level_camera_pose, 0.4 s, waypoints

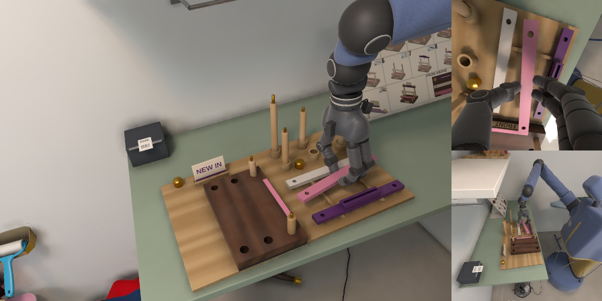R 211 531 551, 3 100 -6, 52 -7 -85, 19, tips 0 -21 176, 15 20 178, -15 20 178. Base. Camera 607, -8 62 78, 99 12 0
R553633388503600494552493415019t500500500i500500500m500500500 B500500500

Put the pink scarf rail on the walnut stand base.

R544627384503600493582494444004t500515495i500489497m500489496
